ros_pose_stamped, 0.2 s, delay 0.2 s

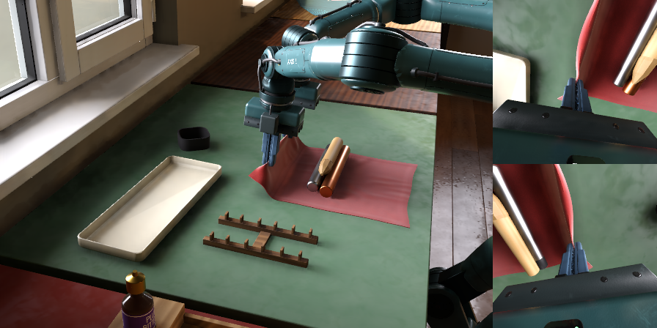R 557 -79 844, 6 0 -100, 100 0 6, 2. L 560 66 842, 7 0 -100, -100 2 -7, 2. Base. Camera 279 1093 1380, 27 -85 -46, -95 -32 2
right_pose: {position: {x: 0.5569, y: -0.0790, z: 0.8441}, orientation: {x: 0.708, y: 0.705, z: 0.023, w: 0.021}}
right_gripper: {position: 0.0023}
left_pose: {position: {x: 0.5599, y: 0.0659, z: 0.8420}, orientation: {x: -0.701, y: 0.712, z: -0.023, w: 0.025}}
left_gripper: {position: 0.0024}
base: {forward: 0.0000, left: 0.0000, turn_left: 0.000}

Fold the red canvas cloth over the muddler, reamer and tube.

right_pose: {position: {x: 0.4763, y: -0.0792, z: 0.8880}, orientation: {x: 0.702, y: 0.701, z: 0.088, w: 0.088}}
right_gripper: {position: 0.0000}
left_pose: {position: {x: 0.4824, y: 0.0683, z: 0.8854}, orientation: {x: -0.696, y: 0.707, z: -0.091, w: 0.091}}
left_gripper: {position: 0.0000}
